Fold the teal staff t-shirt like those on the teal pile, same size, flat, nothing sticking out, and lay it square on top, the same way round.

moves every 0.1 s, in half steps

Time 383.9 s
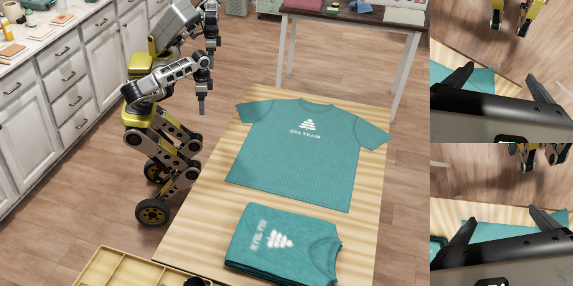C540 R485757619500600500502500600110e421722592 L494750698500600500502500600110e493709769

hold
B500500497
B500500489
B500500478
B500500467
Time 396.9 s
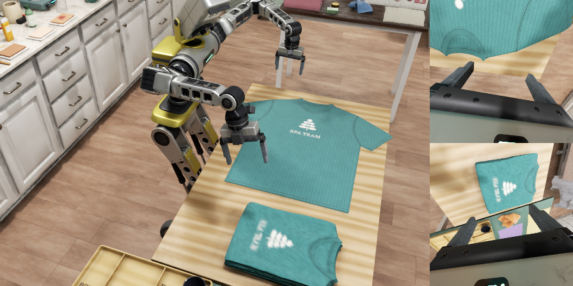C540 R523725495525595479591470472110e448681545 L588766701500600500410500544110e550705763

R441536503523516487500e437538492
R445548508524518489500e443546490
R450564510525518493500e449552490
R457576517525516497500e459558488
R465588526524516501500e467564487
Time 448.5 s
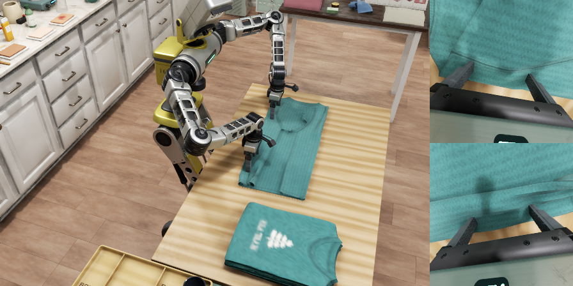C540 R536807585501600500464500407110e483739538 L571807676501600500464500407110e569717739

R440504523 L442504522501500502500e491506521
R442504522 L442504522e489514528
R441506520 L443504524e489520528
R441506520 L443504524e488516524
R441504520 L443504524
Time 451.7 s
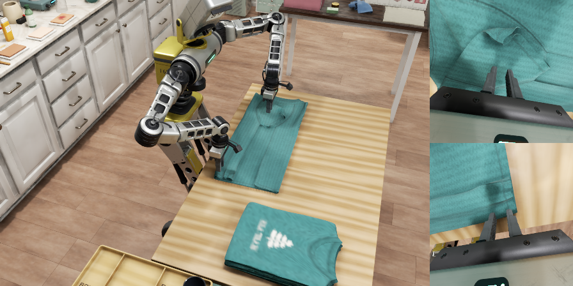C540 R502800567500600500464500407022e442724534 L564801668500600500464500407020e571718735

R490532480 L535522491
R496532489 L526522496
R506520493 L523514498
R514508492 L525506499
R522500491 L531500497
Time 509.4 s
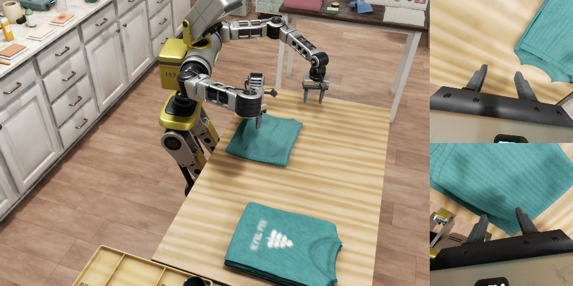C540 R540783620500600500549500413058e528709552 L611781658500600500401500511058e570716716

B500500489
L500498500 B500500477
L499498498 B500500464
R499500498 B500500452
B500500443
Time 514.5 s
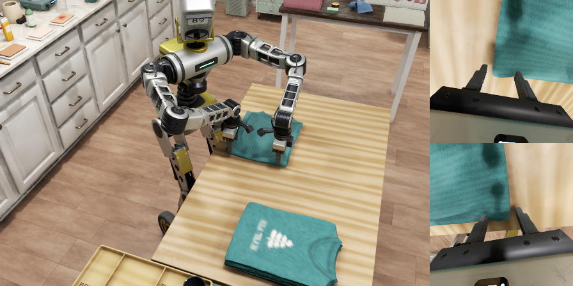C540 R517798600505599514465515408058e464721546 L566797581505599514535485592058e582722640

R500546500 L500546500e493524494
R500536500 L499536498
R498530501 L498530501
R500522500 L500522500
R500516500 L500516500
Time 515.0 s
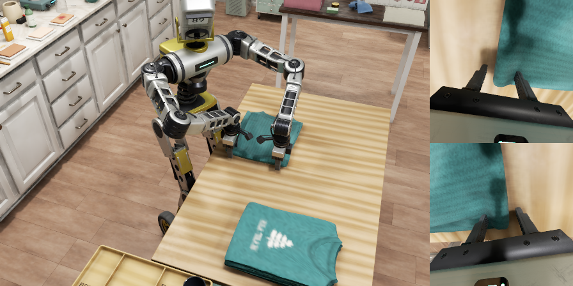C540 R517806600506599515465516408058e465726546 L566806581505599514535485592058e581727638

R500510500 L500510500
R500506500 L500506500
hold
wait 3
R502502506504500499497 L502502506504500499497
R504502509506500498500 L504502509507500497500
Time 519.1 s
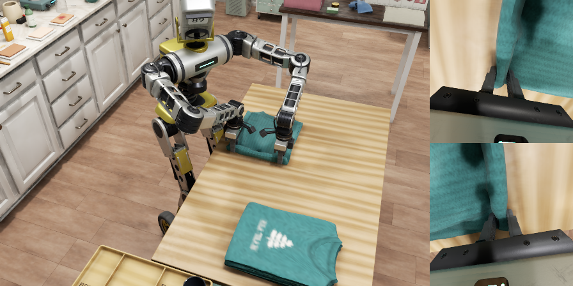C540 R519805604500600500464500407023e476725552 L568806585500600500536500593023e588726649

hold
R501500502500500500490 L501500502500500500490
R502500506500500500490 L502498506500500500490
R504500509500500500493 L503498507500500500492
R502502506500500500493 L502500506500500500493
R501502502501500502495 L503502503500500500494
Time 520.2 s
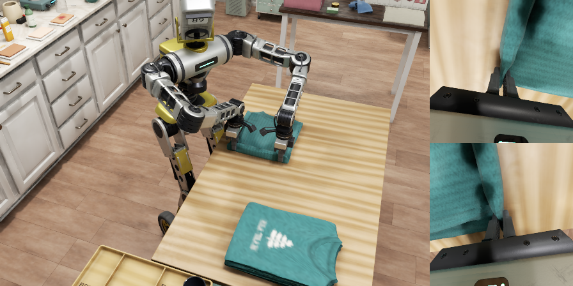C540 R520805605500600500464500407008e477725553 L568805586500600500536500593008e589726651

R498474501494500502500 L503474501494500502500
R501458502493500503500 L501456502491500504500
R501446502491500504500 L501444502489500504500
R500440500490500506500 L501440502490500506500
R500442500488500507500 L501442504490500506500
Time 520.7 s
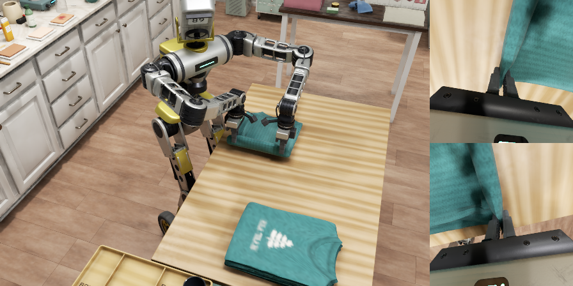C540 R519793605497600492464492407008e480717554 L568793586497600492536509593008e593721657

R500454500491500504500 L501454502491500504500
R501468502494500502500 L501468502494500502500
R500484500496500501500 L500484500
hold
hold
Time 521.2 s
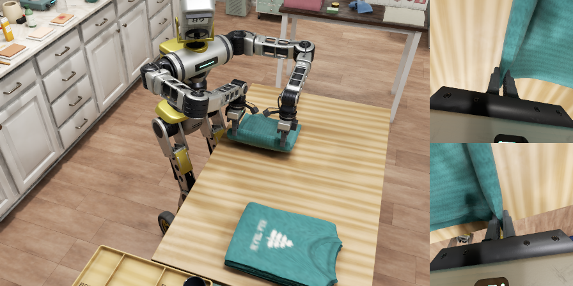C540 R519786606495599487465486408008e482712556 L568786587495599487535514592008e594718661

hold
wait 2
R499482498494500502500 L500482500494500502500
R499460496489498504500 L500462500489498504500
R499440498483498506500 L503440501483498506500
R499430496479498508500 L501428502479498508500
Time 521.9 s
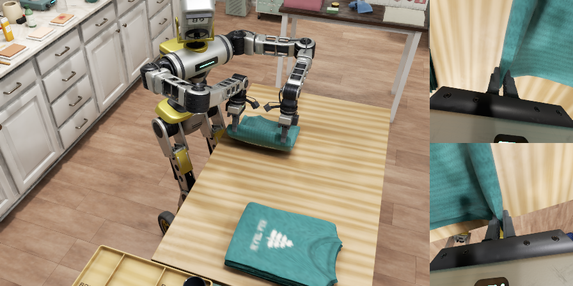C540 R519778605493598480466479408008e484707558 L569778587492598480534522591008e596716666

R500424496478498509500e517440534 L500424500478498509500
R500424494478498509500 L502424499478498509500e506478545
R500426494476496509500e512442538 L501426497478496509500
R499426492476496509500e506422549 L500426496476496509500
R500428489474494510500e499408558 L502428493473494508500
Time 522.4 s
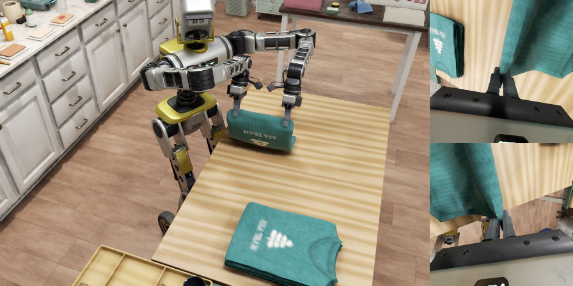C540 R519758603487590459471457414008e487689568 L569758586486590459529543585008e597711678

R499428487471494509500e491408566 L503428492473494508500
R500428483471494509500e483414568 L503428492473492508500
R498430479471492509500e478424566 L503428492471492509500
R500430477471492509500e477438558 L505430492471492509500
R499432475471492509500e476446554 L503434492472492506500
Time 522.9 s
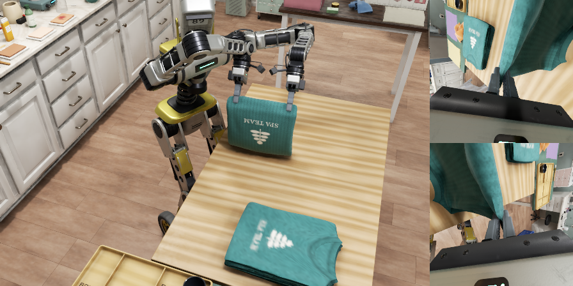C540 R519738599484575436481434427008e483668586 L570738584483575436519566573008e598710688

R500438472474490506500e475458542 L504438494472490506500
R502440471475486503500e474472521 L502440495474486506500
R502442467477480502500e475484497 L504442494477482502500
R502444461477478502500 L502444495479478502500
R501446457479478502500e466486479 L502444495479476502500
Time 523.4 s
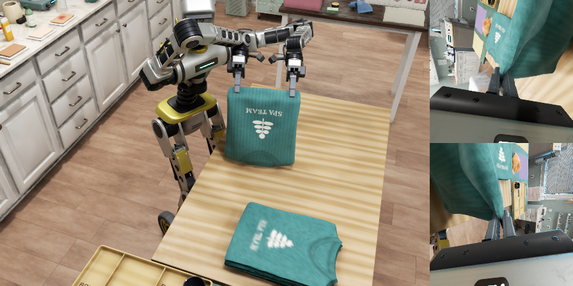C540 R520722590492559420493419441008e475660590 L571722583492559419507581558008e597708694

R500448455479478502500e462490474 L504448494481476501500
R501450448479476502500 L504450494481478501500
R501454446481478501500e447482486 L502454495481478501500
R499464458485482501500e454480496 L503464497483482500500
R500476472487488501500e465482505 L502476499487488501500
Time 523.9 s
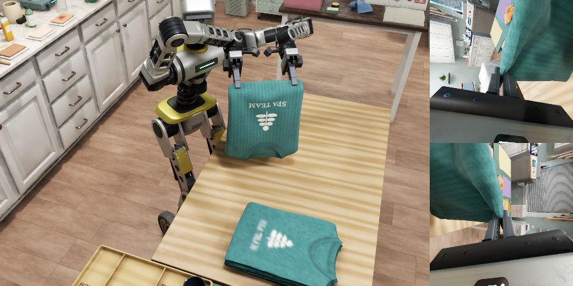C540 R519710577509545411504411455008e463656585 L571710582509544411496590544008e596705694

R501488485e481490507 L502488499
Re493496503
R500500500500500500500
hold
hold
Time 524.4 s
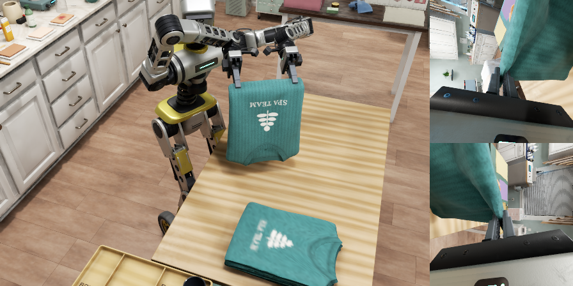C540 R520708575511542410505409458008e461655585 L572708581511542410495591541008e596705693

hold
hold
hold
hold
hold
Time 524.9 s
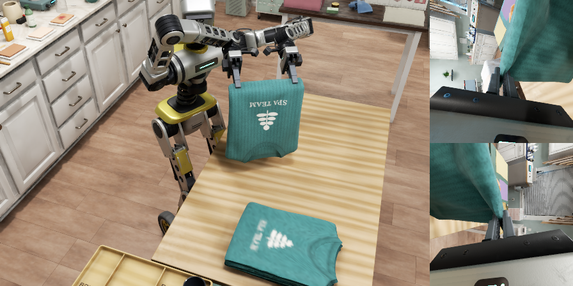C540 R520708575511542410505409458008e461655585 L572708581511542410495591542008e596705693

hold
hold
hold
hold
hold
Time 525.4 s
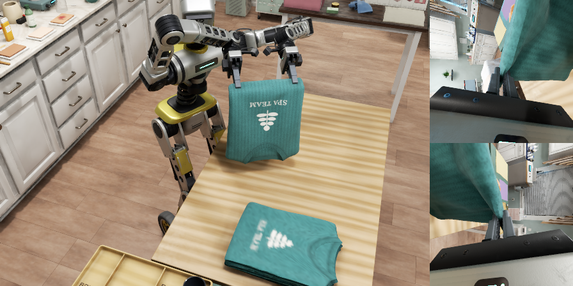C540 R520708575511542410505409458008e461655585 L572708581511542410495591542008e596705693

hold
hold
hold
hold
hold
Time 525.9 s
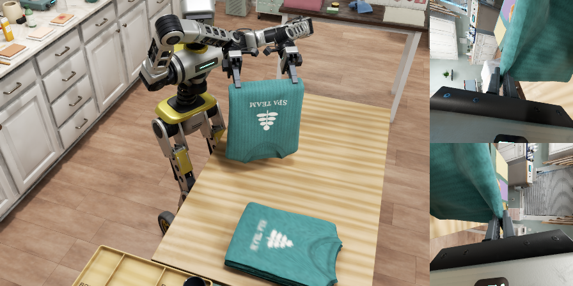C540 R520708575511542410505409458008e461655585 L572708581511542410495591542008e596705693

hold
hold
hold
hold
R502494493500494500500 L498494501500494500500
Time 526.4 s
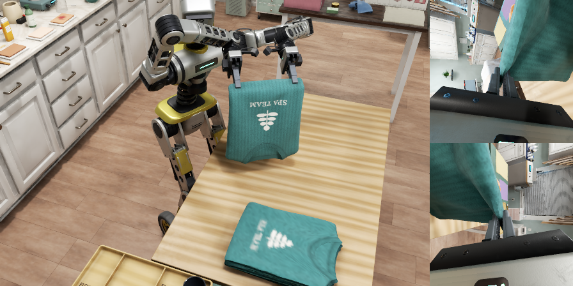C540 R520708575511542410505409458008e461655585 L572708581511542410495591542008e596705693

R503488486500488500500 L497488503500488500500
R504482477500484500500 L493482505500484500500
R504478473498482501500 L493478505500480500500
R506476472498480501500 L491476505500478500500
R506476472500478500500 L492476507500478500500
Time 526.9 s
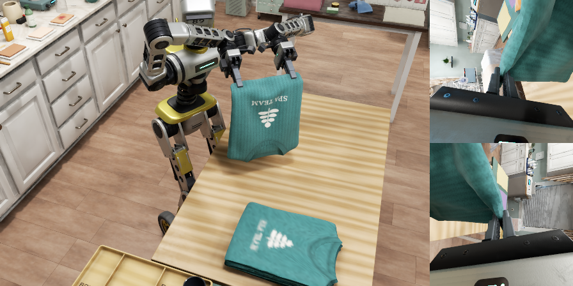C540 R521703568526542413512409460008e452656579 L570703583526542413488591540008e596700688

R506476472500478500500 L492476507500480500500
R506476472500478500500 L491476505500480500500
R506478472500480500500 L492476507500478500500
R506478472499480498500 L492478507500478500500
R506476472497478499500 L492478507500478500500
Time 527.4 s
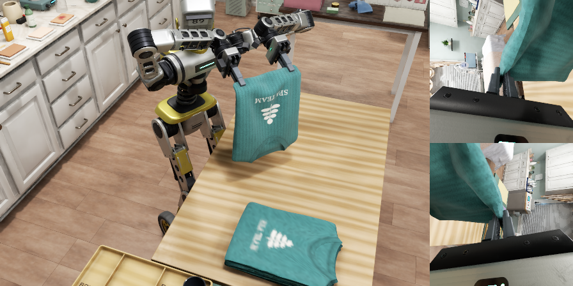C540 R523697561542542420520409463008e439660570 L568697585542542420480591537008e593692680

R506476472498478501500 L492476507500478500500e481460473
R506476472500478500500 L490476508500478500500
R505478474500480500500 L490478508500480500500
R504482481500484500500 L493484505500484500500
R503486486500488500500 L497488503500488500500
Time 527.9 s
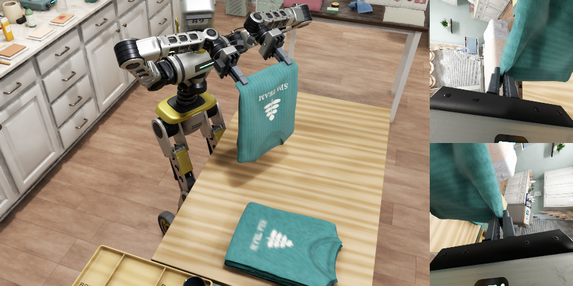C540 R524691554556542429526409467008e429666564 L566691586556542429474591533008e588683673

L499494503
hold
hold
hold
R500500500
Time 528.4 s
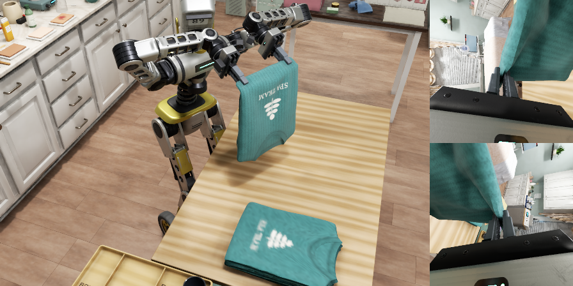C540 R525691554557542429527409467008e427667563 L565691587557543430473591533008e587682672

hold
hold
hold
hold
hold
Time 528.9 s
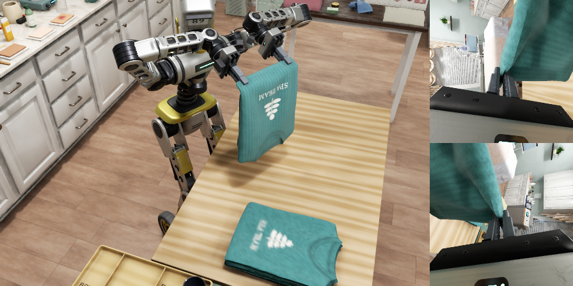C540 R525691554557542429527409467008e428667563 L565691587557543430473591533008e587682672

hold
hold
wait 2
B500500499
B498500493
B494500484
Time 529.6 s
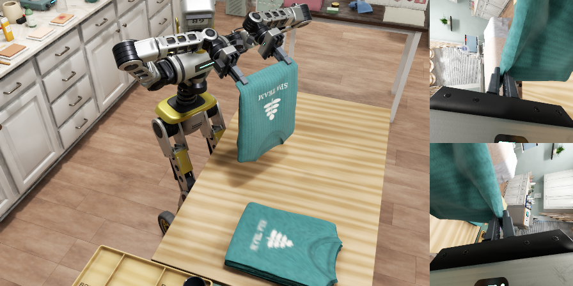C540 R524691553556542429526409467008e427667563 L565691586556543429474590533008e587682672

B491500474
R496498501 B488500465
B485501456
L497500499 B482501448
R498498501 B480501441
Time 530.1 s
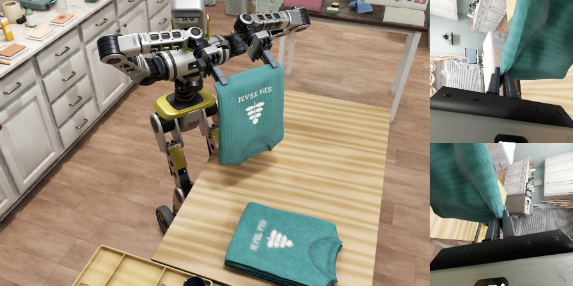C540 R504691553546542422521409463008e409667577 L549691579546543422479590537008e583682661

B478501435
R497500499 B476502430
B475502425
B474502422
B473502420
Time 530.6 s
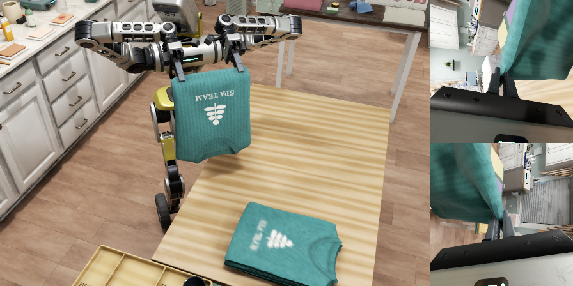C540 R467691560523542412511409459008e382667608 L518691573523543413489590541008e573682642

B473502419
L500498500498502501500 B473502419
L500498500 B473502420
R500500500500502500500 B474502423
B475502427
